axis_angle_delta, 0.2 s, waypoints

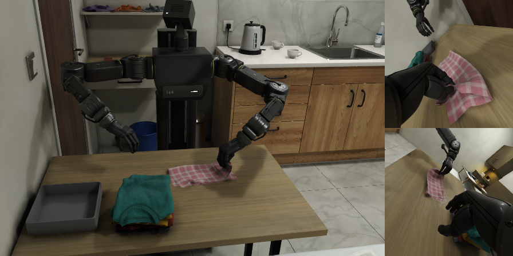R 525 -266 886, 6 13 -99, 37 92 14, 39, tips 12 14 104, 18 65 105, 3 65 105, -11 66 102, -24 68 92. L 548 102 805, 1 -11 -99, -6 99 -11, 0, tips 13 -39 101, 19 -46 106, 4 -46 105, -10 -40 102, -23 -42 92. Base. Camera 1656 -239 1489, -89 17 -42, 17 98 2

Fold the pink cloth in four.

right position: 0.0 -0.1 0.0; rotation: 0.77 -0.46 -0.44 0.1; gripper: 3.9; thumb: 0.0 0.1 0.0; index: 0.0 0.0 0.0; middle: 0.0 0.0 0.0; ring: 0.0 -0.1 0.0; little: 0.0 0.0 0.0
left position: 0.0 0.4 -1.2; rotation: 1.00 0.03 0.00 1.1; thumb: 0.4 -2.2 -1.3; index: -0.3 1.8 -0.9; middle: 0.0 0.8 -0.4; ring: 0.0 0.0 0.0; little: 0.0 0.0 0.0
base: 0.0 0.0 0.0
